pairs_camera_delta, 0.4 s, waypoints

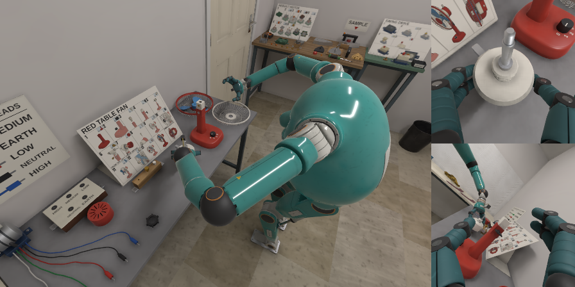R 79 -287 1085, -47 39 -79, -43 -89 -18, 89, tips 0 -54 146, 12 53 147, -12 53 147. L -142 48 973, -10 0 100, 99 -7 10, 79, tips 0 49 146, 12 -47 147, -12 -47 147. Base. Camera 796, 2 -70 -71

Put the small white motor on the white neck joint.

R: position x=+0 y=+0 z=+0 grip=+1 thumb thumb_x=+0 thumb_y=+0 thumb_z=+0 index index_x=+0 index_y=+0 index_z=+0 middle middle_x=+0 middle_y=+0 middle_z=+0 | L: position x=+1 y=+0 z=+0 grip=-19 thumb thumb_x=+0 thumb_y=-27 thumb_z=-3 index index_x=+0 index_y=+24 index_z=-3 middle middle_x=+0 middle_y=+25 middle_z=-3 | base forward=+0 left=+0 turn_left=+0.0
